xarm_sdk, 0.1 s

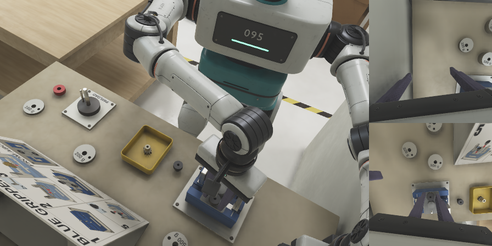R 519 42 95, 0 0 -100, -40 -92 0, 33. L 626 241 99, 0 0 -100, 0 -100 0, 128. Camera 811 6 702, -60 -13 -79, -34 93 10
right.set_servo_cartesian([518.6, 42.4, 94.7, -179.9, 0.0, -23.6])
right.set_gripper_position(219)
left.set_servo_cartesian([625.7, 241.1, 98.8, 180.0, 0.1, 0.0])
left.set_gripper_position(850)

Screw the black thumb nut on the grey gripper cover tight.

right.set_servo_cartesian([518.4, 42.7, 94.6, -179.9, 0.0, -18.1])
